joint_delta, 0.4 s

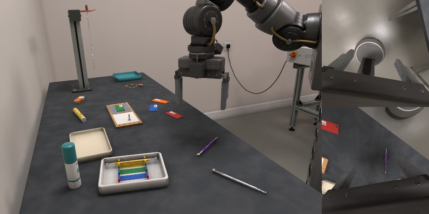R joints -28 134 16 114 -56 27 140, 438 -457 104, 0 0 -100, 0 100 0, 110. L joints 146 -2 -115 110 -43 43 -152, 386 -11 198, 0 0 -100, 0 -100 0, 110. Torso joints 575. Camera 1071 -266 330, -84 -41 -34, -43 90 -4

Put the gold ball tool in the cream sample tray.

R507503499497497509498500 L506501500494500510496500 T458
